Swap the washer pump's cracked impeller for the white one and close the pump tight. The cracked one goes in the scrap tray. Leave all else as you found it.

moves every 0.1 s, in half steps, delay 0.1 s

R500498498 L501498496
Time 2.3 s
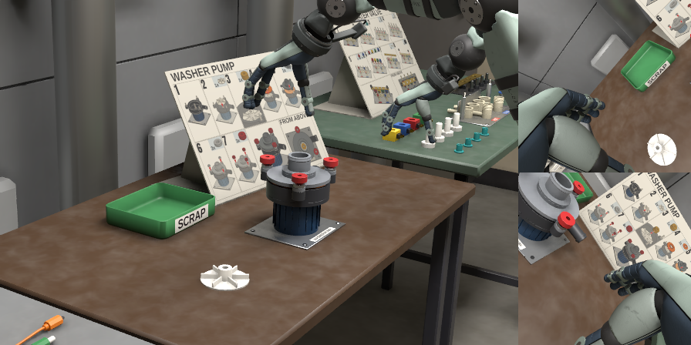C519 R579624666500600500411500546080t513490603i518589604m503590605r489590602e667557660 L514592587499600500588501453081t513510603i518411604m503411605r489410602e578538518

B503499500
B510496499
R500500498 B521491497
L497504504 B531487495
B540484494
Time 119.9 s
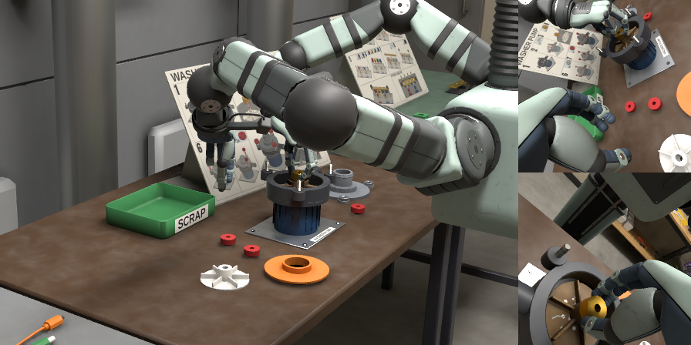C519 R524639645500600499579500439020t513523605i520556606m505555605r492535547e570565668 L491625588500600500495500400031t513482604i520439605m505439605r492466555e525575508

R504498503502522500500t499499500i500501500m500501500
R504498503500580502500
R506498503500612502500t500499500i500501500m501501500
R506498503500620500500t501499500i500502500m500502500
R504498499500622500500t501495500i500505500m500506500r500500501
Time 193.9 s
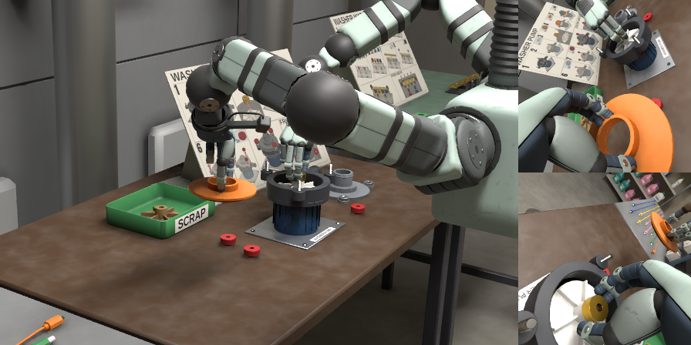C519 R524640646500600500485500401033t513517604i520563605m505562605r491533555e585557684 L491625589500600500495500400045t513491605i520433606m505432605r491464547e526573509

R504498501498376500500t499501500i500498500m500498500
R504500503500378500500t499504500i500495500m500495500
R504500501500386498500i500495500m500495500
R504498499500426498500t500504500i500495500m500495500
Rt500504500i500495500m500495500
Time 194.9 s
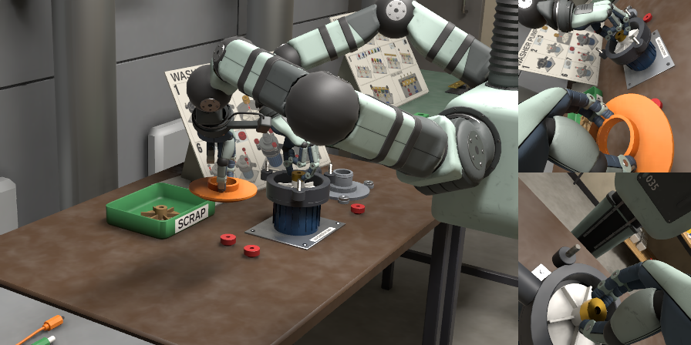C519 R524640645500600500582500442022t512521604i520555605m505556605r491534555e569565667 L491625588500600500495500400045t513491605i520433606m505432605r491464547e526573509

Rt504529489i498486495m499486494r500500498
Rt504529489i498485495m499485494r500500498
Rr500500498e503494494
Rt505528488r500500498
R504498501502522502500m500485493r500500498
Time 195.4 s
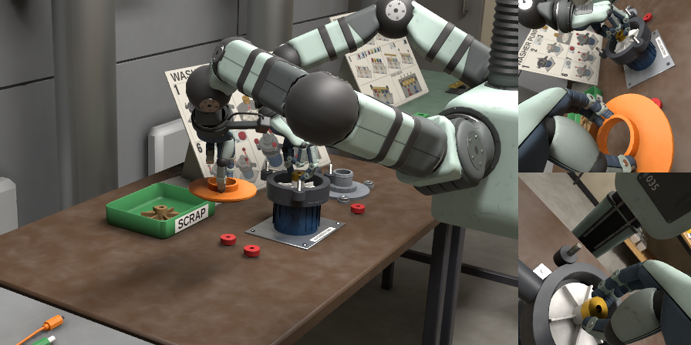C519 R524640645500600500582500442019t511523604i520555605m504555605r491534551e570564666 L491625588500600500495500400045t513491605i520433606m505432605r491464547e526574509

R504500501502552500500
R506498503500570500500r500501498
R506498503500574502500
R504498501500576502500
R504498501500576502500m501484493r500501498
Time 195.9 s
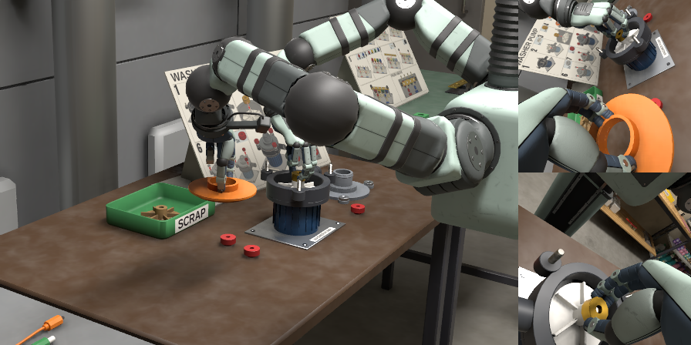C519 R524640645500600500544500410019t509523604i520554605m504556605r491535549e578561680 L491625589500600500495500400045t513491605i520433606m505432605r491464547e526574509

R502498500500562502500e535500548
R498498500500542500500
R498498500500530500500
R498498502500526502500t509527489m498482492r500501500
R498498502500526502500
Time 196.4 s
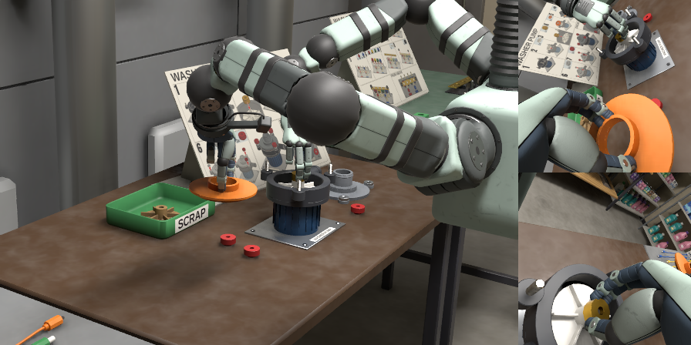C519 R525640645501600500501500400017t509524603i520551605m506557605r491536547e585561689 L491625588500600500495500400045t513491605i520433606m505432605r491464547e526574509

R498498502502526502500
R502500502500496500500t511527489
hold
hold
hold
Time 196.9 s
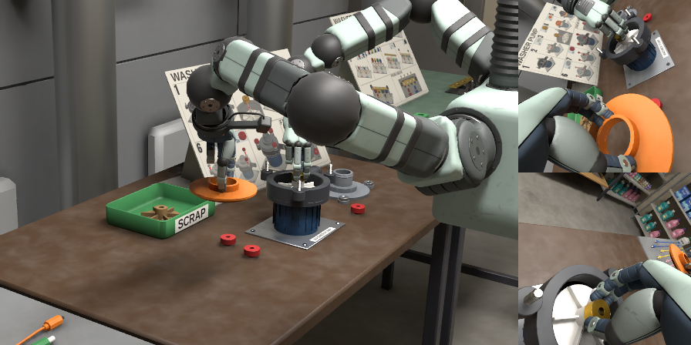C519 R525640645501600499497500400017t511524604i520551604m504556605r491537547e586561689 L491625588500600500495500400045t513491605i520433606m505432605r491464547e526574509

hold
Rt507522492i498492497m500485494
Rt503509498i499497499m500494498
Rt499500500i500501500m500500501
Rt500499500m500501500
hold
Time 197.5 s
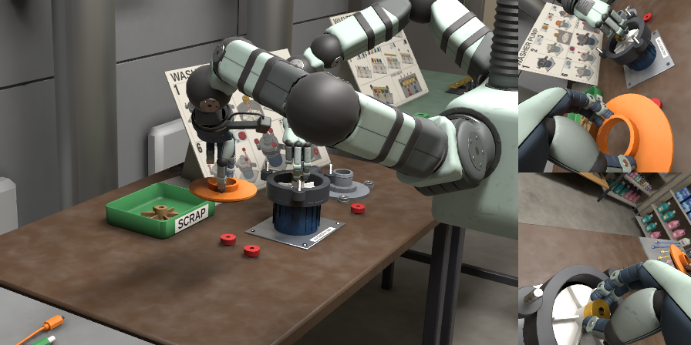C519 R525640645501600500497500400020t511523604i520552605m504558606r491537547e586561689 L491625588500600500495500400045t513491605i520433606m505432605r491464547e526574509

Rt500499500i500501500m500500499
Rt500497500i500502500m500501500
R502498500t501494500i500506500m500504499r500499502
Rt501496500i499508500m501505499r500499504
Rm501503499r500499504
Ri500503500m501500500r500499505 Lt500484498
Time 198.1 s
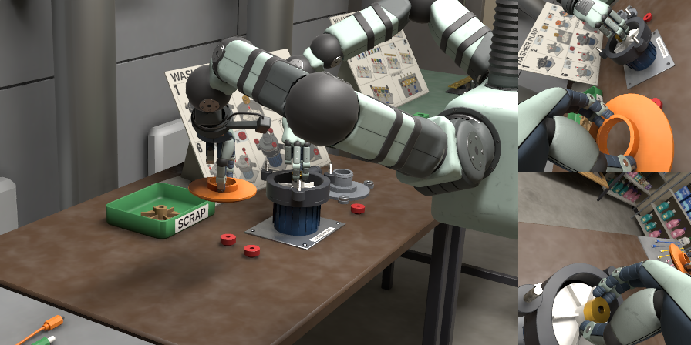C519 R525640646501600500497500400032t512518604i520561605m505564605r491535550e586561689 L491625589500600500495500400045t513491605i520433606m505432605r491464547e526574509

Rt501500500m501498500r500499504
Rt501498500i500501500m500499500r500499504 L504498503
R502498500 L513498518
R502496500 L526498539
R502490500 L540500563
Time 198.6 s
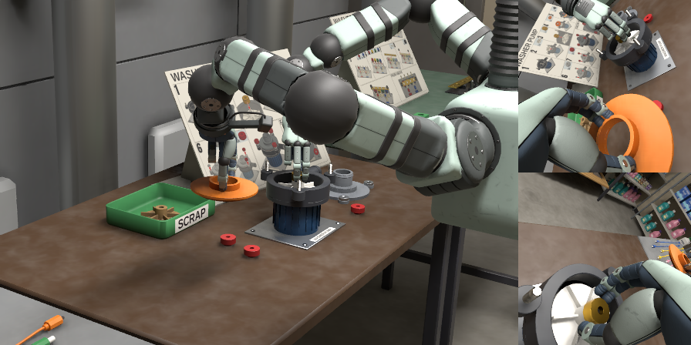C519 R525639645501600500497500400033t512516604i520562605m505562605r492534555e586560689 L493625592500600500495500400045t512491605i520433606m505432605r491464547e525572510

R504478503t500497500i500502500m500502500 L553500584
R505458505t500494500i500506500m500506500 L560500595
R508442513500502500500t500491500i500509500m500509500 L561498597
R522450542500510500500t500492500i500508500m500508500 L561500597
R535472572500518500500 L561500597
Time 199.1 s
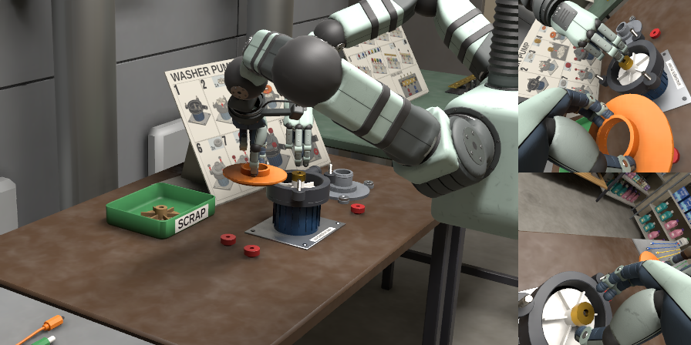C519 R526629649501600500494500400049t512509604i520570605m505570605r492534555e592556690 L507626616500600499495499400045t512491605i520433606m505432605r491464547e520562526

R544490590500526500500 L561500599e481472590
R545500596500536500500 L561500599e484476597
R546510594500544500500 L559504597e490480598
R544516592500550500500 L556508590
R543526588500554500500e574522542 L540522563
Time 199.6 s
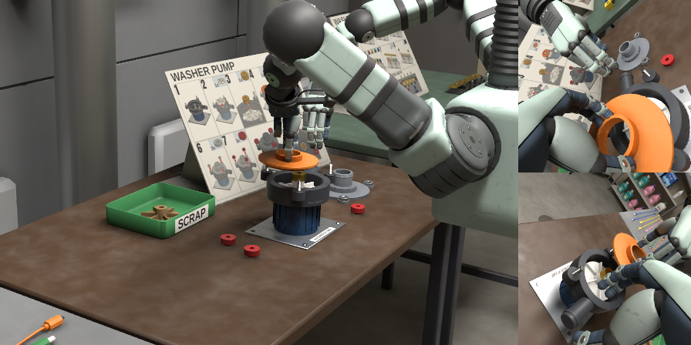C519 R537630674500600499460499408053t512506604i520572605m505572605r492534555e612555701 L522627642500600499495499400045t512491605i520433606m505432605r491464547e518556551

R539536583500554500500e569528539 L522532530
R536548577502552498500e560530532 L507526507
R535552574502550498500
R535554572502546500500
R533552570500538500500
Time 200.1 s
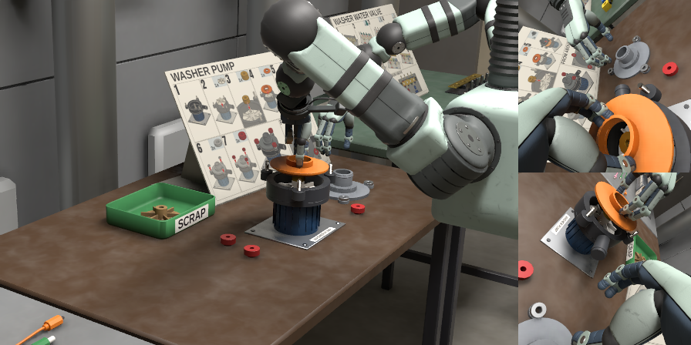C519 R547643696500600499423500436053t512506604i520572605m505572605r492534555e629564710 L524632646500600500495500400045t512491605i520433606m505432605r491464547e517557557

R528546555500528500500
R518534537502518500500
R509518518502510500500
hold
hold
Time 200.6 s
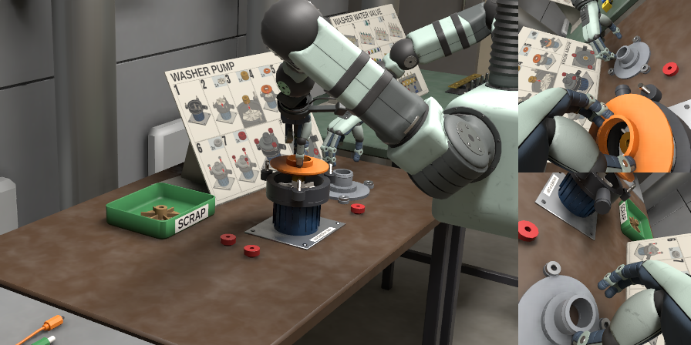C519 R551650706500600499414500449053t512506604i520572605m505572605r492534555e633568713 L524632646500600500495500400045t512491605i520433606m505432605r491464547e517557557

R503498496
hold
hold
hold
R499498496 L501500496
hold
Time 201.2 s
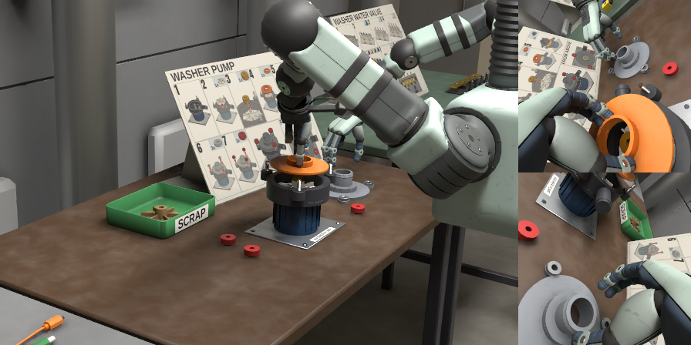C519 R551650705500600500414500449053t512506604i520572605m505572605r492534555e633568713 L524632646500600500495500400045t512491605i520433606m505432605r491464547e517557557

hold
Lt502484498
hold
R501508496
R501528496
R503542496500498500500t500505500i500496500m500497500
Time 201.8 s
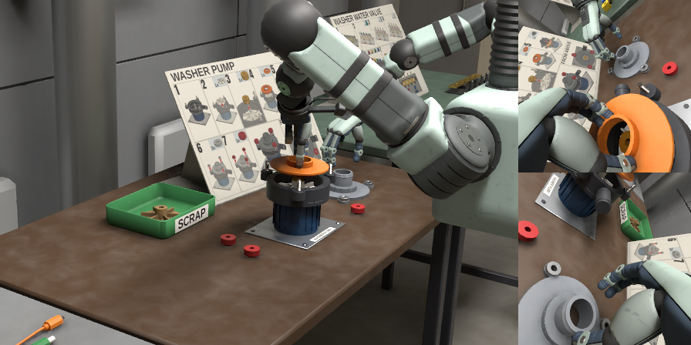C519 R551652705500600500414500449053t512506604i520572605m505572605r492534555e632569713 L524632646500600500495500400045t513491605i520433606m505432605r491464547e517557556

R502542498t500507500i500494500m500495500
R502530498
R500514498t500505500i500495500m500495500
Rt500504500i500495500m500496500
Rt500499500i500495500m500495500
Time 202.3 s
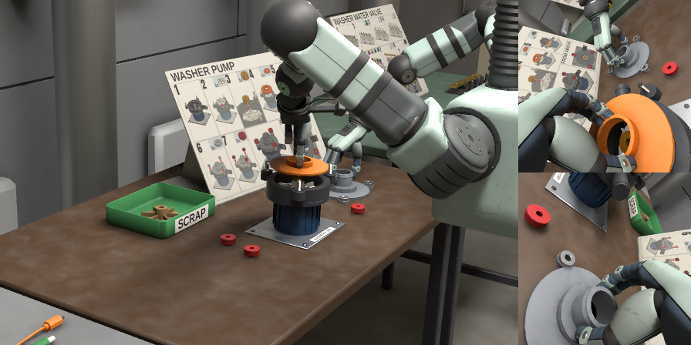C519 R551660705500600499414500448041t513513604i520566605m505566605r492534555e630572715 L524632646500600500495500400045t513491605i520433606m505432605r491464547e517557556

Ri500501500m500496500
Rt500504500i500499500m500499500
Rt501514498i500496499m500497499r500500498
Rt502522496i499491499m500493498
Rt502519497r500500498
Rt501515498r500500498 L501500496
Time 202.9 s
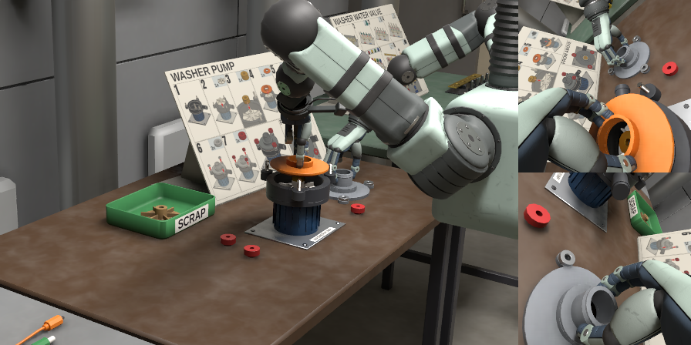C519 R551660705500600499414500448037t513515604i520565605m505564605r492534553e630572715 L524632646500600500495500400045t513491605i520433606m505432605r491464547e517557556

Rt501514498r500500498 L501504496
Rr500500498 L500508498500500498500
Rr500500498 L502508498
L502508498
Rr500500498 L502510498
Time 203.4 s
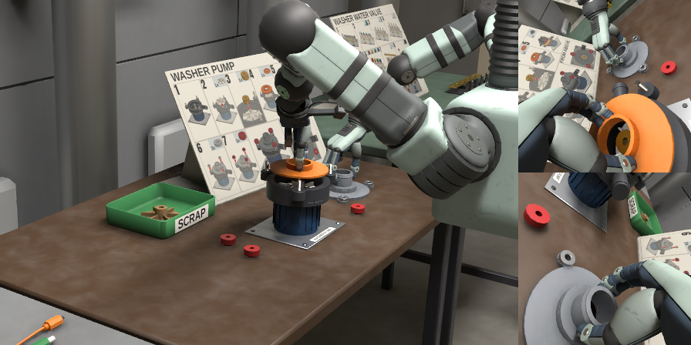C519 R551660705500600499414500448037t513514604i520564605m505564605r492534551e630572715 L524634646501600500495500400045t513491605i520433606m505432605r491464547e516558557

L501510496
L501510496t500484498
Rr500501498 L500510498
L502510498
L500508498
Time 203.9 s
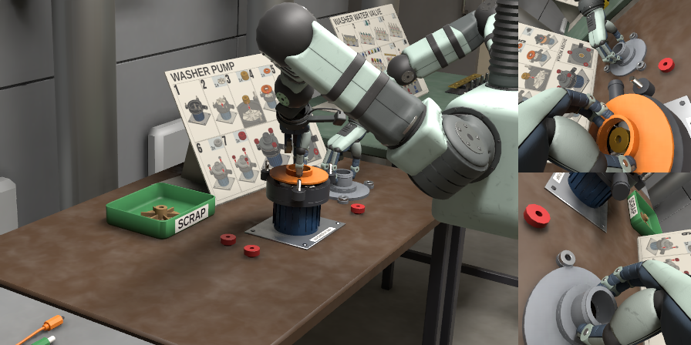C519 R551660705500600499414500448037t513514604i520564605m505564605r492535548e630572715 L524637646501600500495500400045t513491605i520433606m505432605r491464547e515559558

L501510496
Rr500501499 L500510498
L502510498
L500508498
L500498498
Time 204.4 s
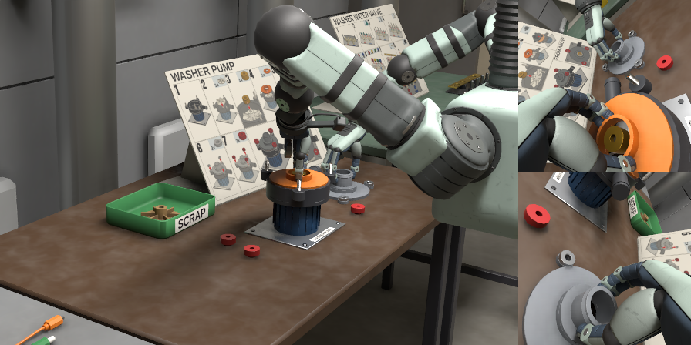C519 R551660705500600499414500448037t513514604i520564605m505564605r492536547e630572715 L524639646501600500495500400045t512491605i520434606m505433605r491464547e514560558

L501498496
hold
hold
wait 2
R501478496 Lt501486498i499506499m500506498
R499454492 Lt500494500i500502500m500503500
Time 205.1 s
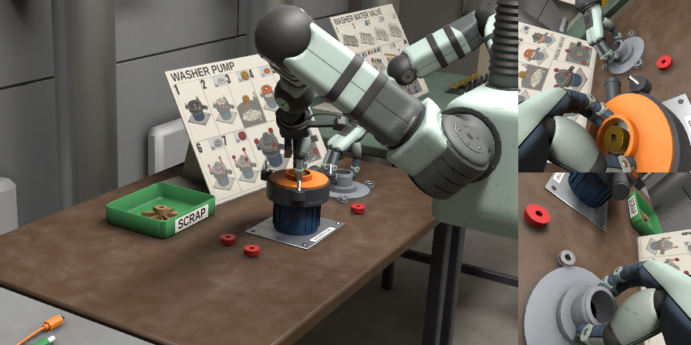C519 R551660705500600499414500448037t513514604i520564605m505564605r492536547e630572715 L524639646501600500495500400045t512491605i520433606m505433605r491464547e514560558

R491428478t501516497 Lt500501500i500499500m500499500
R486414463t501515497
R479404454t501517496i499491498 L501498496
R478404450t501520496i499490498m500491498 L501496496t500501500i500499500m500499500
R476408446t501521495i499489498m500490497 L500488498t500502500i500498500m500498500
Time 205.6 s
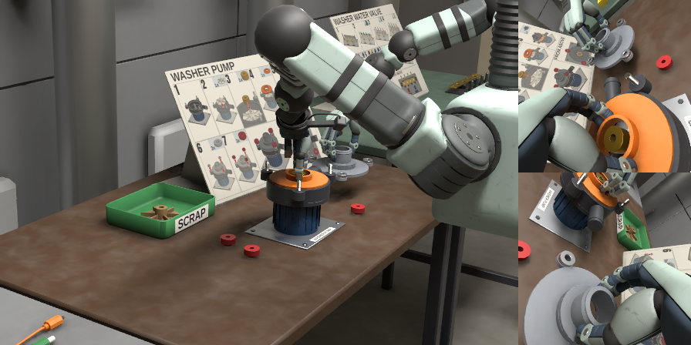C519 R548640698500600499414500448037t513514604i520564605m505564605r492536547e633561708 L524639646501600500495500400049t512493605i520432606m505431605r491464547e515560558

R475414439 L500476498t500499500i499500500m500501501r501502509
R469434428 L495458493t500499500m500504501
R463456415e459472475 L484444485500498500500t501500500
R459478404e447478477 L457456467500492500500t500498500m500501500
R457490400e437478474 L431478450500486500500t501492499i500504499m500502499r500500499
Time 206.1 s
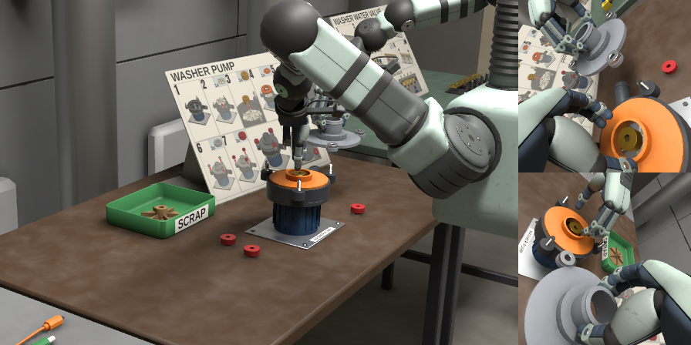C519 R539623679500600499414500448036t512515604i520564605m505564605r492536547e625552701 L522630644501600500496500400048t513493605i519432606m505434606r492466555e517557552

R455496400e432478467 L416494440500480500500t500499500i500501500m500502500r499500500
R455498402e431480461 L416502440500474500500t500497500i500504500
R459498404e432484457 L420516441500468502500i501500500m500500501r500500501
R464498411e434488457 L428534446500466502500t500493500i500503500m500502500r501500500
R473506431502500502500e445494465 L444560459500464502500t500499500i500501500m500501500
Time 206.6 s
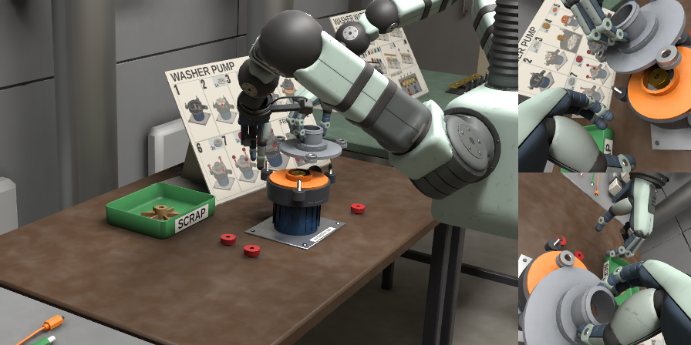C519 R529622656501600499415500448036t512515604i520564605m505564605r492536547e611547693 L503630630501600500515500401042t513489604i520435605m505435606r491466555e516560540

R483512457 L462582474500466500500t500499500
R491508480 L478594484500468500500t500499500
R499502496 L489590490500474502500t500499500
R504498501 L497574493500480502500
L501552496500486500500
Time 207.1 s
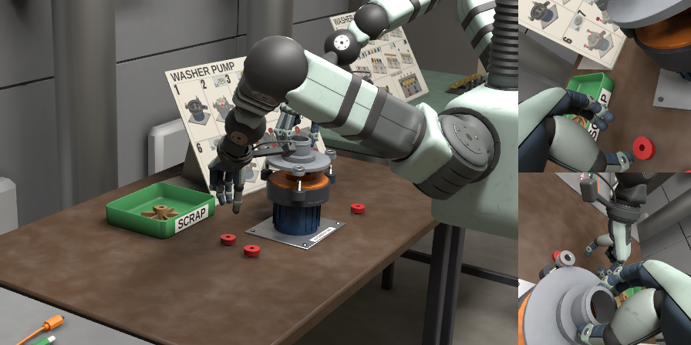C519 R524624645500600500415500448036t512515604i520564605m505564605r492536547e603546687 L492653623501600500545500411037t513486604i520436605m505436606r492466555e510570541

L502528498
hold
hold
hold
hold
hold
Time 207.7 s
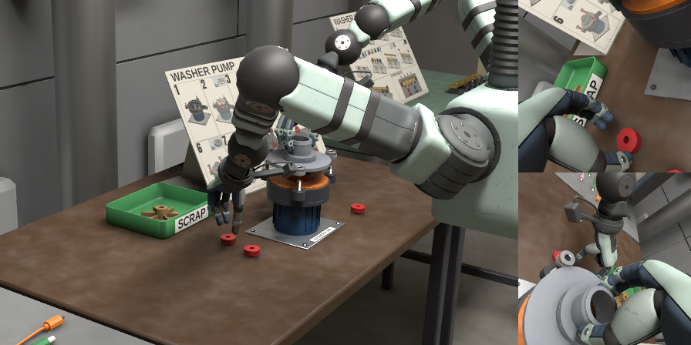C519 R524624645500600500415500448036t512515604i520564605m505564605r492536547e603546687 L492658623501600500549500413037t513486604i520436605m505436606r492466555e509572542

R504498503 L502496502
hold
hold
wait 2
L502516498500500502500
L502532498t500498500i500502500m500502500e489524508
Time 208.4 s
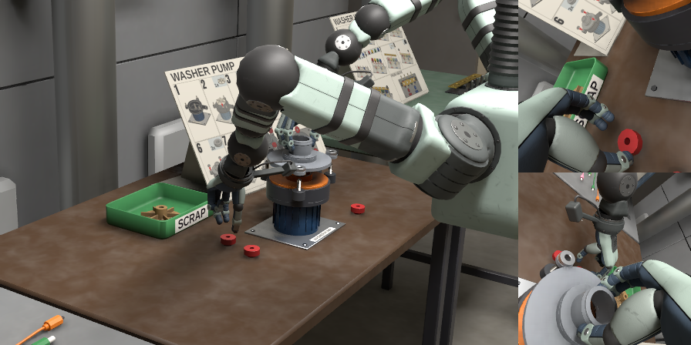C519 R524624645500600500415500448036t512515604i520564605m505564605r492536547e603546687 L492658623501600500549500413037t513486604i520436605m505436606r492466555e509572542

L502538500t500495500i500505500m500506500e486528510
Rt503521495 L502530500i500505500
L502516500t500495500i500505500m500506500
Lt500496500i500505500m500506500
Lt500496500i500505500m500506500
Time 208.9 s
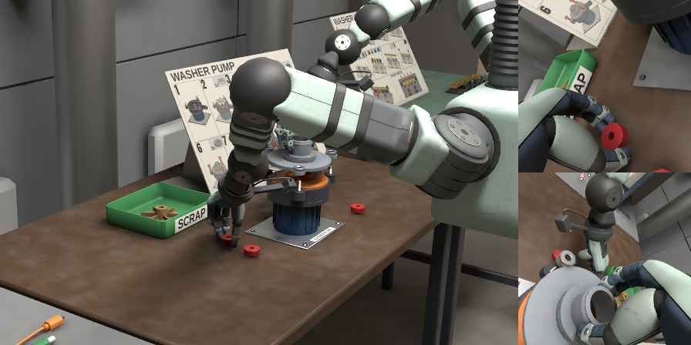C519 R524624645500600500415500448036t513515604i520564605m505564605r492536547e603546687 L492665623500600500549500413026t513481605i520441605m505443606r492466555e507576544

Lt500501500i500505500m500501499
Lt500497499i500501499m500502498
Lt500490498i500503499m500504498r499500499
Lt501484496i499504498m500506498r499500497
Lt501488498i499504499m500505499
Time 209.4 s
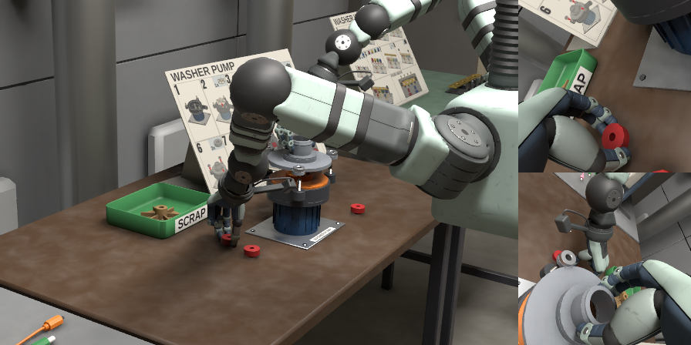C519 R524624645500600500415500448036t513515604i520564605m505564605r492536547e603546687 L492665623500600500549500413023t513480604i520444605m505445605r492466555e507576544

Lt501490498i499505499
R502502500 Lm500506498r500500498
R504506501500498498500t500521495m500491498 Lr500500498
R504508501
R502508500 Lr500500498
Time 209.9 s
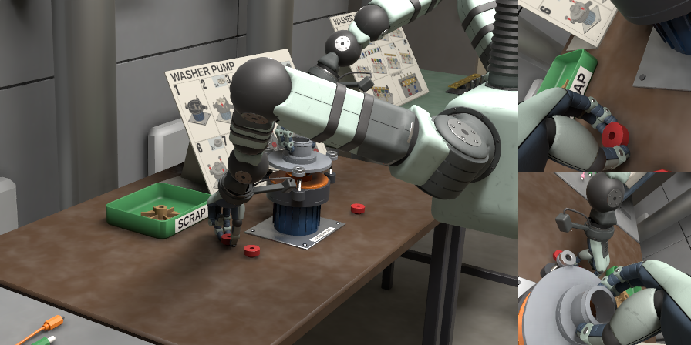C519 R524625645501600500415501447036t513515604i520564605m505564605r492536547e603547688 L492665623500600500549500413022t513479604i520444605m505445605r491466551e507576544

R502510500
R504510501 Lr500499498
R504510499
R502510498
R502510498 Lr500499498
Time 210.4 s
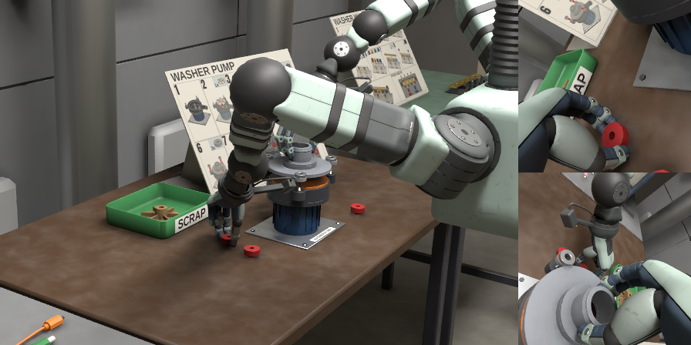C519 R524629645501600500415501447036t512515604i520564605m505564605r492536547e601548688 L492665623500600500549500413022t513479604i520444605m505445605r491465549e507576544

R502508500
R504508501
R504510501
R502510498
R502510498
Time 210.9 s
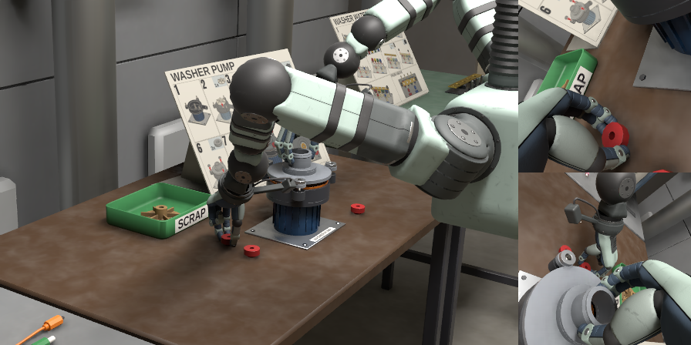C519 R524632645501600500415501447036t512515604i520564605m505564605r492536547e600549688 L492665623500600500549500413022t513479604i520444605m505445605r491464547e507576544

R502510500t503521495i499488498m500490497
R504508501
R502498500
hold
R502498500
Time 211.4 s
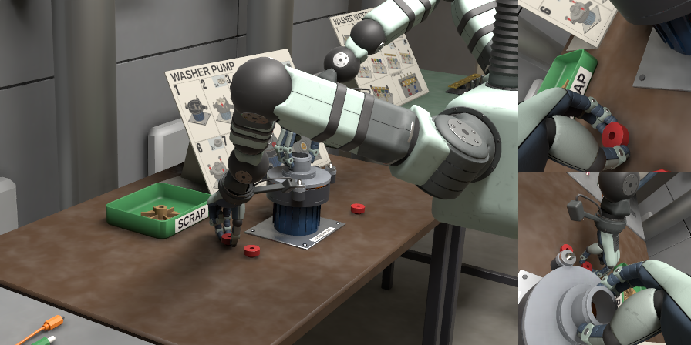C519 R524633645501600500415500447036t513515604i520564605m505564605r492536547e599549688 L492665623500600500549500413022t513479604i520444605m505445605r491464547e507576544

hold
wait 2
Rt502516497i499491499m500493499 L502488500
Rt501506500i499497500m500498500 L502476500
Rt500499500i500501500m500501500 L502452500
Rt500501500i500499500m500500499 L504432499500498500500
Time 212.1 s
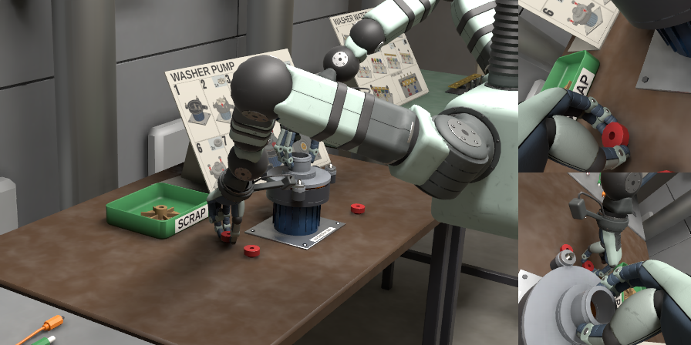C519 R524633645501600500415500447037t513514604i520564606m505564605r492536547e599549688 L492663623500600500549500413022t513479604i520444605m505445605r491464547e507575543

Rt500501500i500500499 L508412501500492500500
R504496501t500500499m500500499 L514400502500482500500
R504488501t500498500i500503500m500502500 L522396503498470500500
R504476501t500504499i499499500m500500501r500498509 L532402505498460500500e541432523
R509454506t501512499i499495500m500495500r500498507 L551412508498452500500
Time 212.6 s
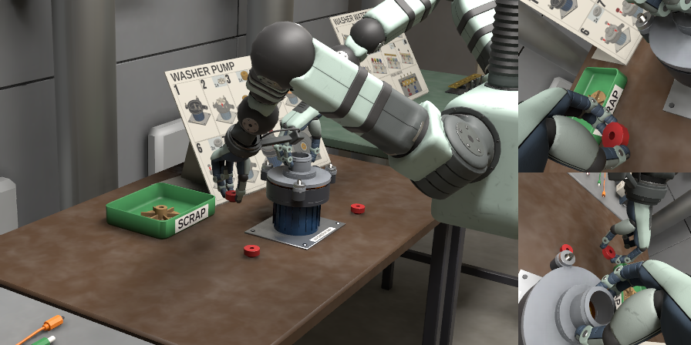C519 R524631645501600500415501447042t513512604i520566605m505566605r492536547e600548688 L495638623500600500562500422022t513479604i520444605m505445605r491464547e518558543

R520442515500498502500t501520497i499490499m500491499r500499504 L569428511498446500500t501488497i499506498r500499500
R547456536500492502500t502521495i499488498m500489497r500500498 L587448514498444500500t501486496i499507498m499507498
R574484554500486500500t499493501i500502500m500502500r500500502 L599466516500444500500
R581506562498480500500 L593490515500450500500
R552510541498484500500m500507502 L557502509500470500500
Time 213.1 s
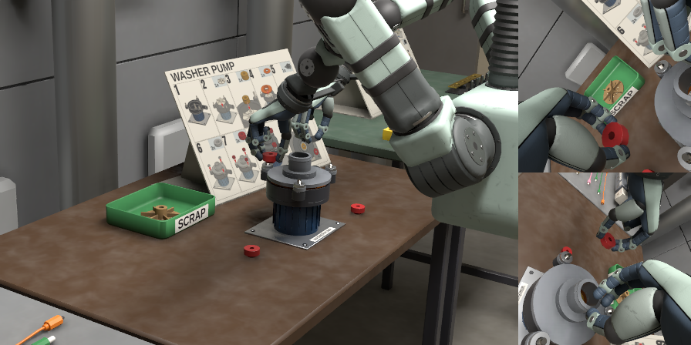C519 R535622654500600500419500441020t513526603i519559604m505559604r492534553e618547695 L515624626500600500591500459022t513479604i520444605m505445606r491463547e536540562

R518506513500492498500t500493501 L520504501498488500500
hold
L495500493t500489497i500506498m500505498
Lt500490498i500505499
hold
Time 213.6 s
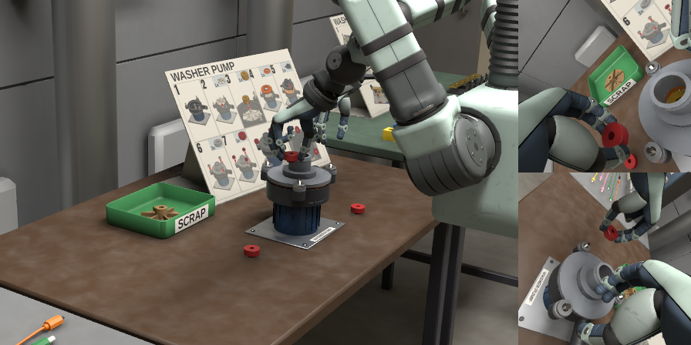C519 R539624657501600500422501437036t513515605i520564605m505564605r492534555e619548697 L519624627500600500595500468022t513479604i520444605m505445606r491463547e538539566

hold
R511500506500496500500 L508498499500498500500m501504499
R524504516500490500500 L514500498500494500500
R546520532500484500500 L522504502500488500500
R561540546500476500500 L524512504500484500500
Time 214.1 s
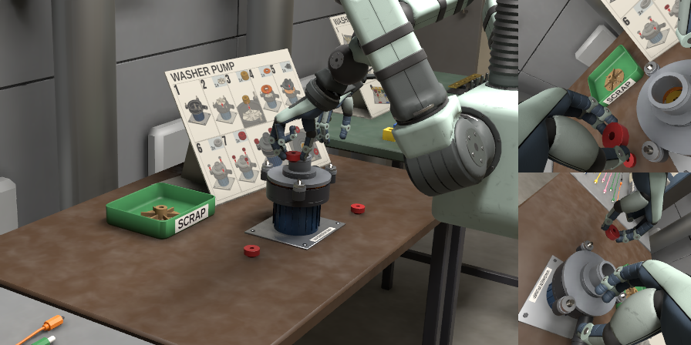C519 R543625660501600500425500433036t513515605i520564605m505564605r492534555e624550699 L521625627500600499596500471022t513479604i520444605m506445606r491463547e540538569

R561564546500470500500 L518522503500486502500
R547586534500466500500 L508530499500490500500
R533598522500466500500 L501526496500494500500
R522602514500468500500
R517586511500476500500 L501502496500498500500
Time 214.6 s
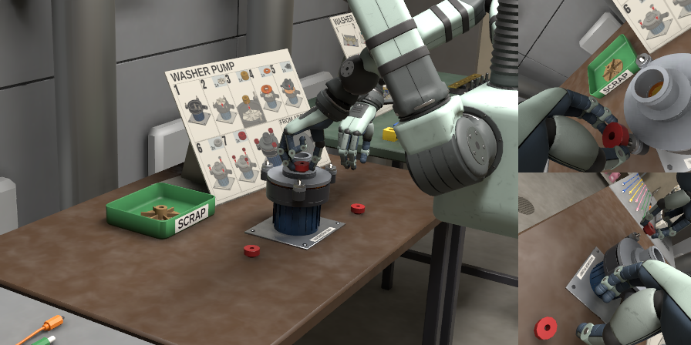C519 R555643670500600500444500417036t513515605i520564605m505564605r492534555e625558707 L524630628500600499598500480022t513479604i520444605m506445606r491463547e541539575

R515564506500482500500
R510538502
R504514501
Lt502490498m499505498
hold
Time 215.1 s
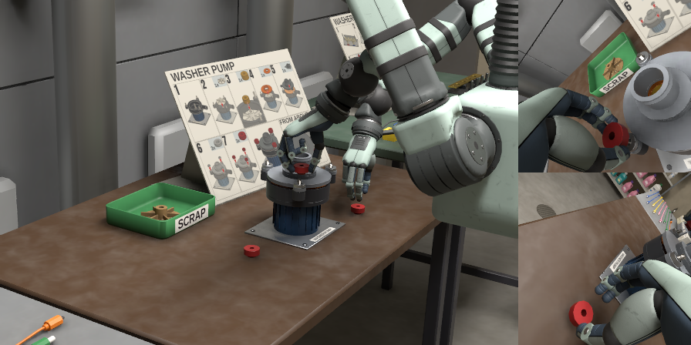C519 R557658672500600500456500410036t513515605i520564605m505564605r492534555e618564710 L524630628500600499598500481022t513479604i520444605m506445606r491463547e542539576

hold
hold
R499498496 L501500496
R497498493 L499500494
hold
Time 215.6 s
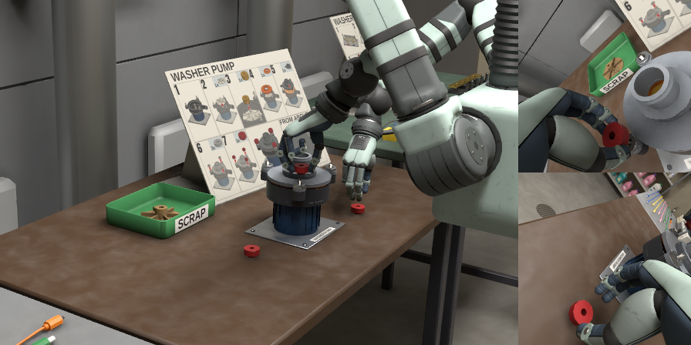C519 R557658672500600500456500410036t513515605i520564605m505564605r492534555e618564709 L524630628500600499598500481022t514479604i520444605m505445606r491463547e541539576

hold
hold
R500516498502498500500
R500534498t500503500i500499500m500498500
R500538498t500506500i500496500m500495500
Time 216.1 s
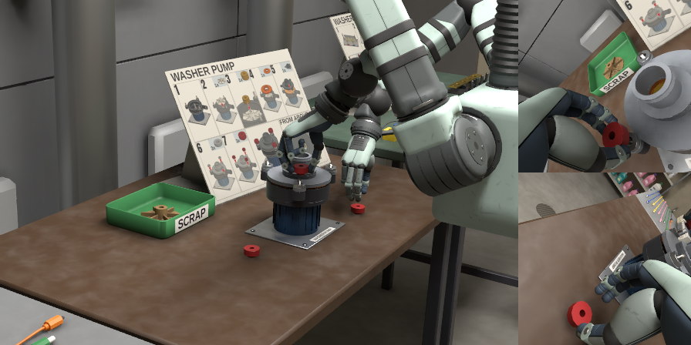C519 R557659672500600500457500410036t513515605i520564605m505564605r492534555e617565709 L524630628500600499598500481022t514479604i520444605m505445606r491463547e541539575

R500530498t500506500m500495500
R500516498t500505500i500496501m500495500
Rt500504500i500496501m500495500
Rt500504500i500496500m500495500 Lt500490498
Rt500499500i500493500m500500499
